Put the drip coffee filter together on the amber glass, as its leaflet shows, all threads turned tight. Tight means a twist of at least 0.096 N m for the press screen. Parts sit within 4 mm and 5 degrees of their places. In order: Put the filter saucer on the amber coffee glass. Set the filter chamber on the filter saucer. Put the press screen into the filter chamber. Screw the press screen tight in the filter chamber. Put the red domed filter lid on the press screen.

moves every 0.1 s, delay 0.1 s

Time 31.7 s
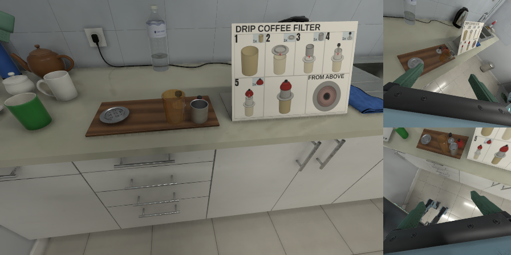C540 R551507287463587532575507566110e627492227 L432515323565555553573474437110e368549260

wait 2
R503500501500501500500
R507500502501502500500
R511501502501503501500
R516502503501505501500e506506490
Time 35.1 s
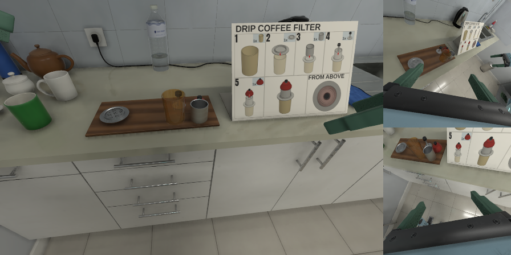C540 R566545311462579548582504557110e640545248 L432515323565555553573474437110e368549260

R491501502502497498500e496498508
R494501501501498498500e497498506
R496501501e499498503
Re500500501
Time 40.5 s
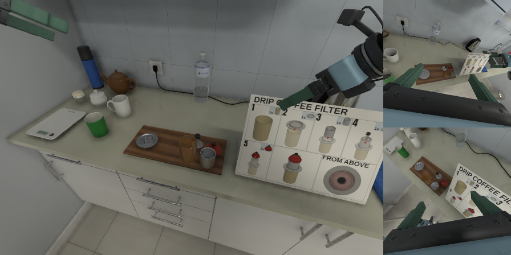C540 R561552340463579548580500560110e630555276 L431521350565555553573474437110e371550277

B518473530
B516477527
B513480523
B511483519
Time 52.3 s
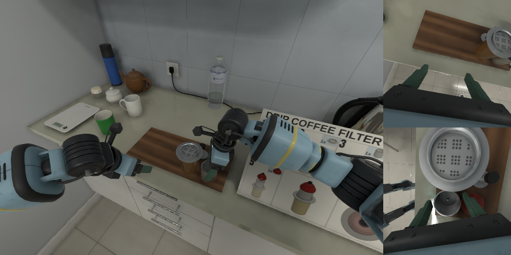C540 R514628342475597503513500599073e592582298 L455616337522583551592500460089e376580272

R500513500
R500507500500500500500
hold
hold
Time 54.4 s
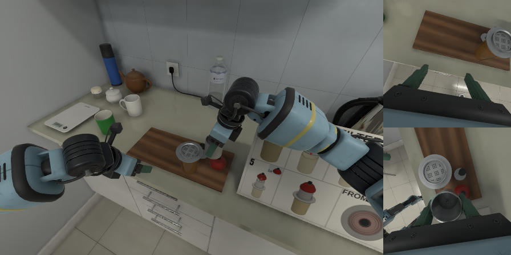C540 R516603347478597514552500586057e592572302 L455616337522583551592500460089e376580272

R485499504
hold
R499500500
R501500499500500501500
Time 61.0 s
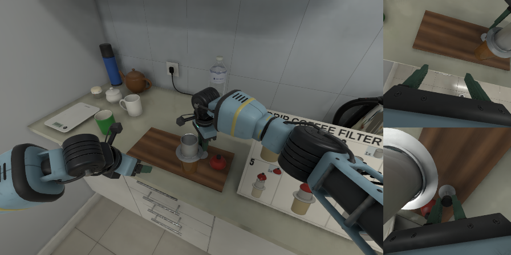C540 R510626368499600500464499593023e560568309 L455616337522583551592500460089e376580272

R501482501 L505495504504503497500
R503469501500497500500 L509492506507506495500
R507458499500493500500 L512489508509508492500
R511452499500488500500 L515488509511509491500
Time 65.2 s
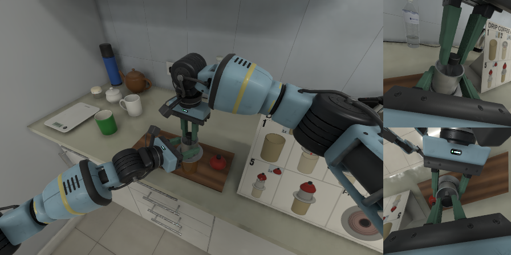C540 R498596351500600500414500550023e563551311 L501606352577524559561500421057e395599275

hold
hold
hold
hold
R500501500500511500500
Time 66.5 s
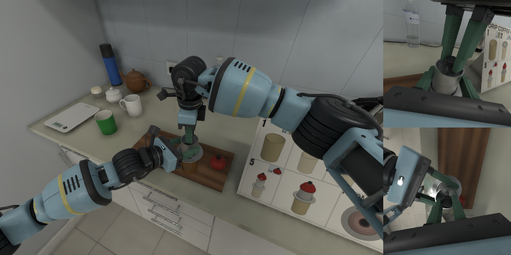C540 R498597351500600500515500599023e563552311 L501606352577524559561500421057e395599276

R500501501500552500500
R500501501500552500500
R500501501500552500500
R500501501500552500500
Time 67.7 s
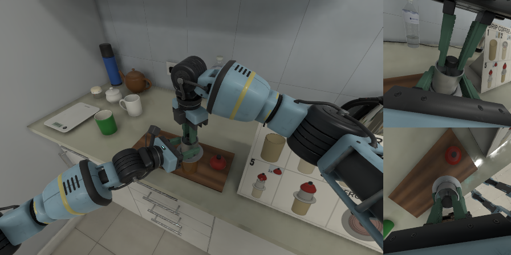C540 R498597351499600500561501421023e562557311 L501606352577524559561500421057e395599275

R501501500499552499500
R501501500499540499500
R501501500499519500500
hold
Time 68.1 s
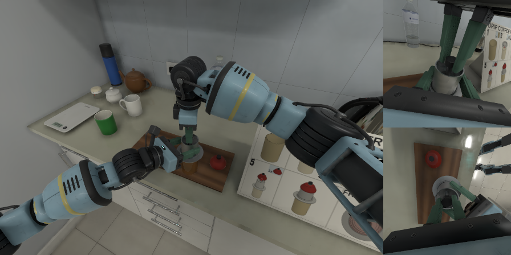C540 R498597351500600500493500400023e562558311 L501606352577524559561500421057e395599275

hold
R501501500500500499510
hold
hold
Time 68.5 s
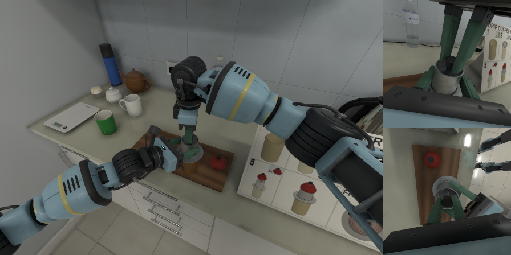C540 R498597351500600500488500401031e562558311 L501606352577524559561500421057e395599275

hold
R499499500500496500500
R499499500500477501500
R500500500500457501500
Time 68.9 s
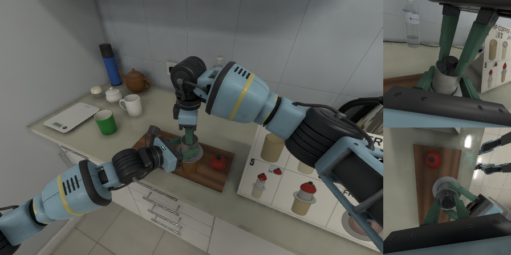C540 R498597351500600500496500400033e562558311 L501606352577524559561500421057e395599275

R501500500500448500500
R500500500500446500500
R500500500500446500500
R500500500500446500500
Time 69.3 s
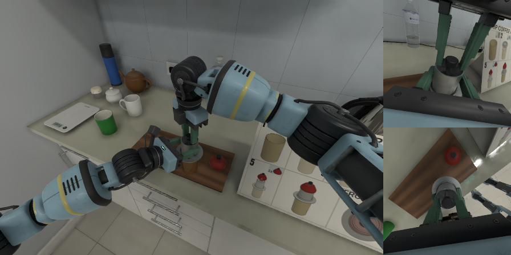C540 R498597351500600500567500426033e562556311 L501606352577524559561500421057e395599275

R500500500500446501500
R500501500500446501500
R500500500500446500500
R500500500500446500500
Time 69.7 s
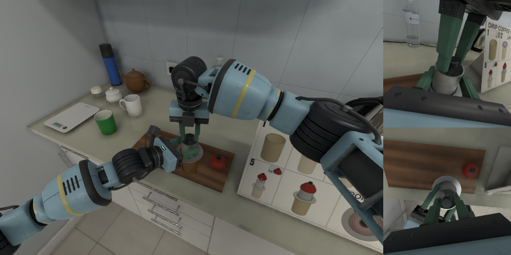C540 R498597351500600500599500489033e563555311 L501606352577524559561500421057e395599275

R500500500500446501500
R500500500500446501500
R500500500500446500500
R500500500500446500500
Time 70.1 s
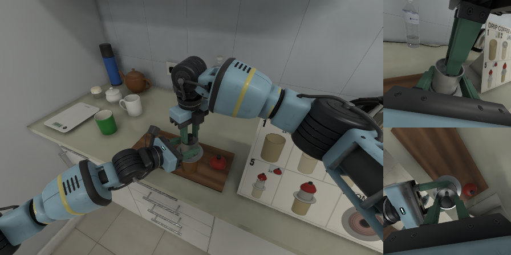C540 R498597351500600500568500573033e563553311 L501606352577524559561500421057e395599275

R500500500500446501500
R500500501500446501500
R500500500500446500500
R499500500500446500500
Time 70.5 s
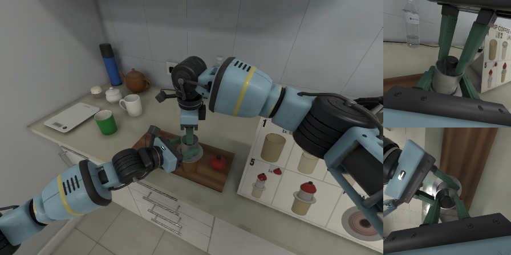C540 R498597351500600500493500600033e563552311 L501606352577524559561500421057e395599275

R499500500500446501500
R500500500500446501500
R501500500500446500500
R500500500500446500500
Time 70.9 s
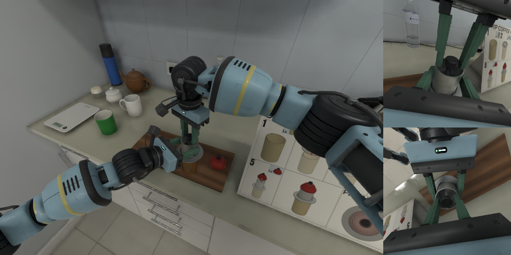C540 R498597351500600500422500562033e564551311 L501606352577524559561500421057e395599275

R499500500500446500500
R500500500500446500500
R500500499500446501500
R500500499500450501500
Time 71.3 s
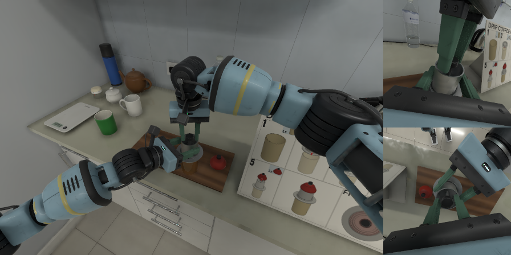C540 R498597351500600500401500485033e563550311 L501606352577524559561500421057e395599275

R500500500500469500500
R500500501500489500500
R500500500
R500500500500500500467
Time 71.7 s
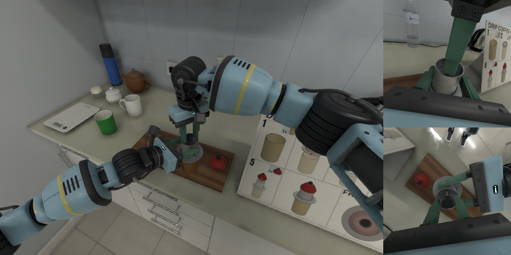C540 R498597351499600500414500449033e564550311 L501606352577524559561500421057e395599275

hold
hold
hold
R501500500500504500500
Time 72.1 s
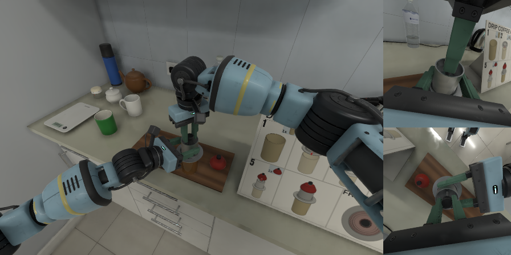C540 R498597351499600500414500449023e564550311 L501606352577524559561500421057e395599275

R501500500500523500500
R500500500500544499500
R500500500500552499500
R500500500500553499500e499505499
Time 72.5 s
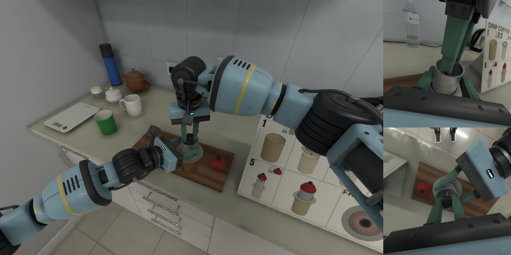C540 R498597351500600500400500491023e564550311 L501606352577524559561500421057e395599275

R500500500500554499500
R500500500500554500500
R501500500500554500500
R501500500499554499500
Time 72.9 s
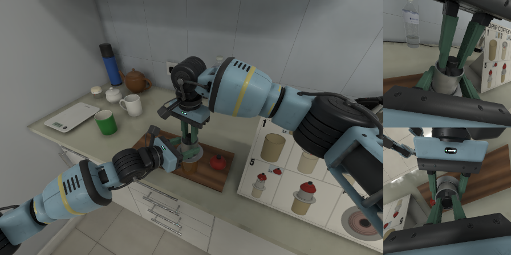C540 R498597351499600500425499567023e563552311 L501606352577524559561500421057e395599275

R500500500499555499500
R500500500500555499500
R500500500500554499500 L499500500501500500500
R500500500500554500500
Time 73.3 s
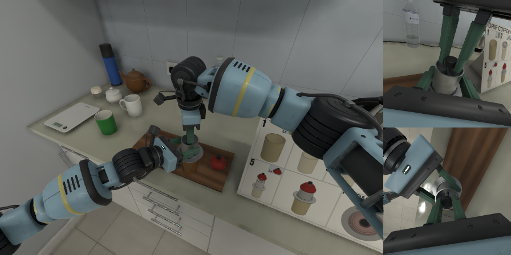C540 R498597351500600500499500600023e563552311 L501606352577524559561500421057e395599276

R501500500500554500500
R501500500499554500500
R501500500499554500500
R501500500500554499500
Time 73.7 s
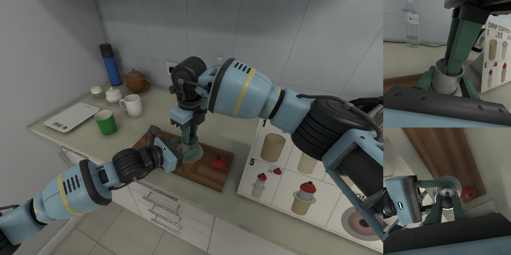C540 R498597351499600500573501569023e563553311 L501606352577524559561500421057e395599276

R500500500500554499500
R500500500500554499500
R501500500500554499500
R501500500500554499500
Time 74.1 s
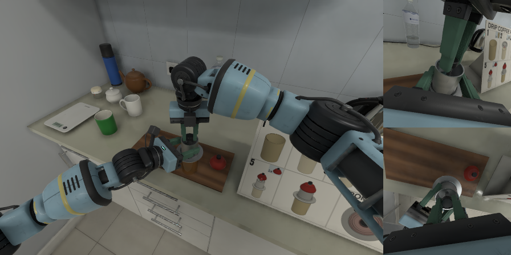C540 R498597351499600500600501494023e563554311 L501606352577524559561500421057e395599275

R501499500499554499500e498506499
R501499500499554499500
R501500500500554499500
R500500500500554499500
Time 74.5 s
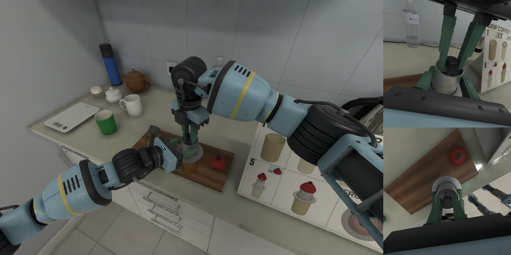C540 R498597351499600500563500422023e562557311 L501606352577524559561500421057e395599275

R500500500499554499500
R500500500499550499500
R501499500500531500500
R501499500500511500500
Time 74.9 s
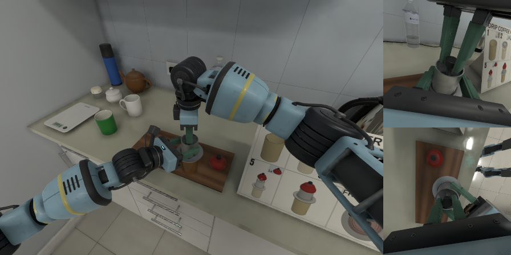C540 R498597351500600500499500400023e562558311 L501606352577524559561500421057e395599275

hold
hold
R500500500500500500510
hold
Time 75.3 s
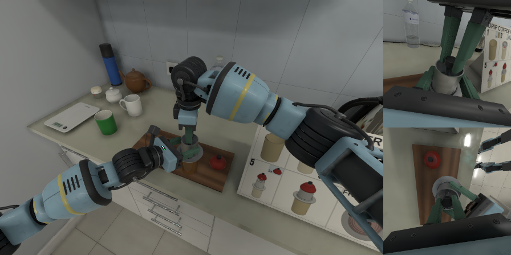C540 R498597351499600500489500401023e562558311 L501606352577524559561500421057e395599276

hold
hold
R500500500500496500500
R500500500500477500500
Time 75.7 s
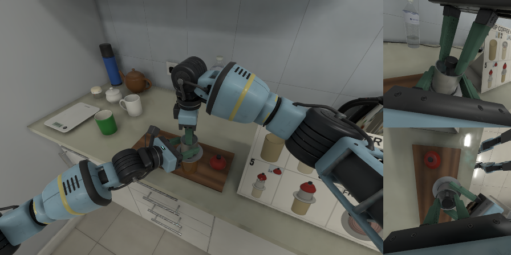C540 R498597351499600500489500401033e562558311 L501606352577524559561500421057e395599275

R500499500500456500500
R500499500500448500500
R500500500500446500500
R500500500500446500500
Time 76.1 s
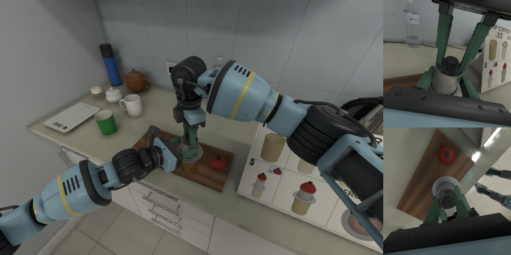C540 R498597351500600500551500414033e562557311 L501606352577524559561500421057e395599275

R500500500500446501500
R500500500500446501500
R501500500500446500500
R500500500500446500500
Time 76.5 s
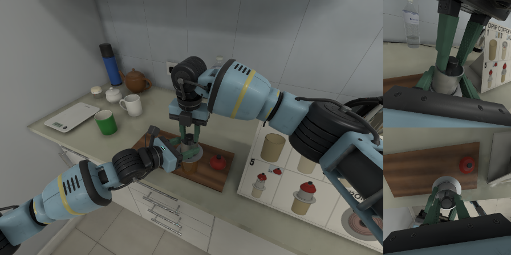C540 R498597351500600500598500479033e563555311 L501606352577524559561500421057e395599275

R500500500500446501500
R500499500500446501500
R500499500500446500500
R499500500500446500500
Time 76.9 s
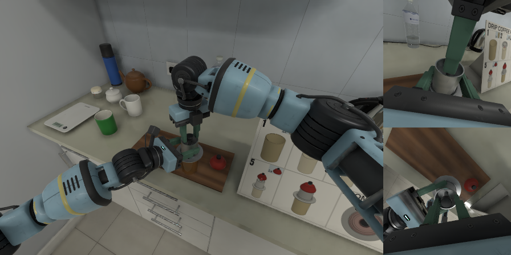C540 R498597351500600500582500558033e563553311 L501606352577524559561500421057e395599275

R500501500500446501500
R500500500500446501500
R500499500500446501500
R499499500500446501500
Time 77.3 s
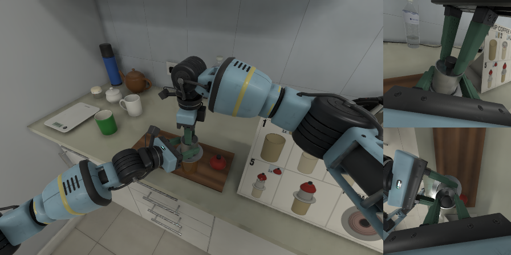C540 R498597351500600500523500597033e563552311 L501606352577524559561500421057e395599275

R500500500500446500500
R500500500500446500500
R500500500500446501500
R500500500500446501500
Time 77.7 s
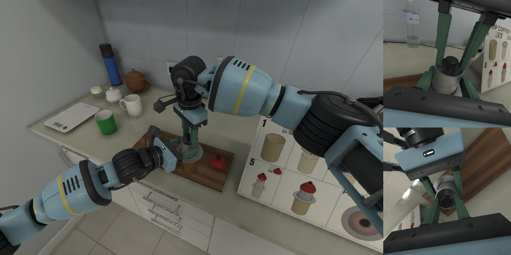C540 R498597351500600500444500583033e563551311 L501606352577524559561500421057e395599275

R500500500500446500500
R500500500500446500500
R500500500500446501500
R500500500500446501500
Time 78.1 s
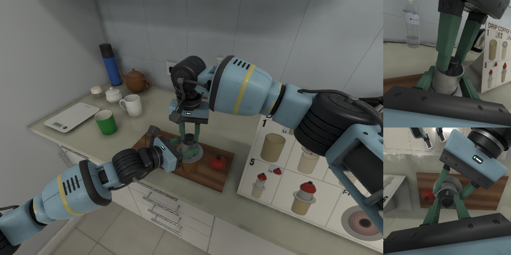C540 R498597351500600500401500516033e563550311 L501606352577524559561500421057e395599275

R500500500500450500500
R500500500500469500500
R500500500500489500500
hold
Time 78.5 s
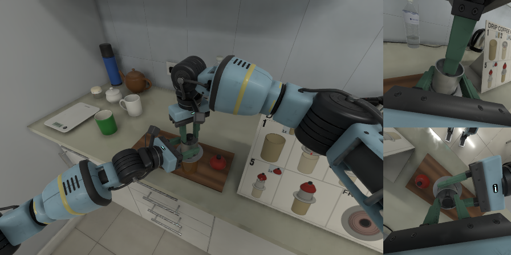C540 R498597351500600500414499449033e563550311 L501606352577524559561500421057e395599275

R500500500500500500467
hold
hold
hold
